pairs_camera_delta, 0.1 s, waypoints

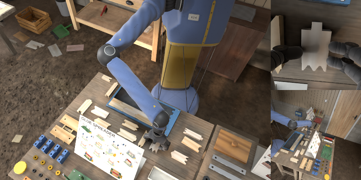R 132 350 1356, 1 57 82, 90 36 -26, 44, tips 0 -35 160, 15 31 160, -15 31 160. Base. Camera 1326, -1 -58 -81

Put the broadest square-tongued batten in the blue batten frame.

position x=+0 y=-4 z=-5 rotation rx=-0.1 ry=-0.1 rz=+0.4 grip=-15 thumb thumb_x=+0 thumb_y=+6 thumb_z=-3 index index_x=+0 index_y=-4 index_z=-1 middle middle_x=+0 middle_y=-5 middle_z=-2
